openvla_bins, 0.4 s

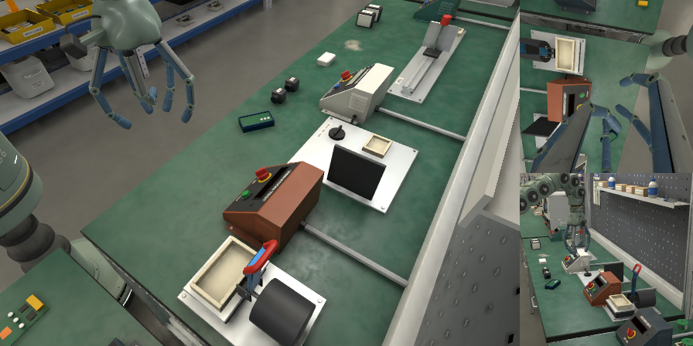R -184 -105 540, 1 67 74, -16 -73 66, 42, tips 0 33 158, 48 -16 191, 14 20 191, -14 20 191, -48 -16 191. Camera 655, -1 -67 -74

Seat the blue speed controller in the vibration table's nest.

128 146 148 128 128 128 59 128 128 126 128 128 128 128 128 128 128 128 128 128 128 128
